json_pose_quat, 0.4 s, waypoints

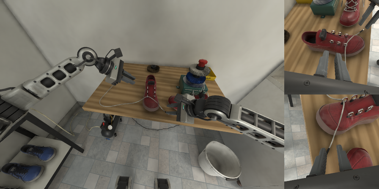R 410 -120 42, 49 47 -74, 87 -14 48, 24. L 503 70 148, 24 -71 -66, -94 1 -35, 15. Base. Camera 121 4 431, 71 3 -71, 5 -100 0
{"right": {"position": [0.410, -0.120, 0.042], "rotation": [0.006, 0.662, 0.657, 0.362], "gripper": 0.024}, "left": {"position": [0.503, 0.070, 0.148], "rotation": [0.151, 0.592, -0.693, 0.383], "gripper": 0.015}, "base": [0.000, 0.000, 0.000]}

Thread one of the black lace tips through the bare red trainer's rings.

{"right": {"position": [0.417, -0.114, 0.043], "rotation": [0.093, 0.367, 0.900, 0.217]}, "left": {"position": [0.503, 0.069, 0.148], "rotation": [0.151, 0.593, -0.693, 0.382]}}
